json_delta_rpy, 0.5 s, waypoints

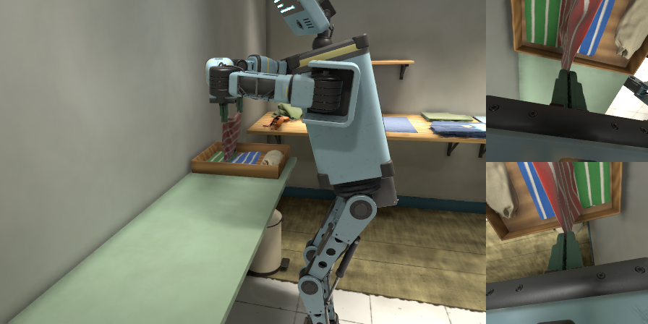R 465 -322 240, 0 0 -100, 100 -1 0, 2. L 466 -90 242, 0 1 -100, -100 1 0, 2. Base. Camera -32 1307 548, 27 -91 -32, -96 -28 -3

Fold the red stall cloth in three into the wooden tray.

{"right": {"position": {"x": -45.7, "y": -1.1, "z": -12.2}, "rotation": {"roll": 0.2, "pitch": 1.7, "yaw": -0.1}}, "left": {"position": {"x": -45.8, "y": 0.7, "z": -12.4}, "rotation": {"roll": -0.2, "pitch": 1.6, "yaw": 0.0}}, "base": {"forward": 0.0, "left": 0.1, "turn_left": 0.0}}
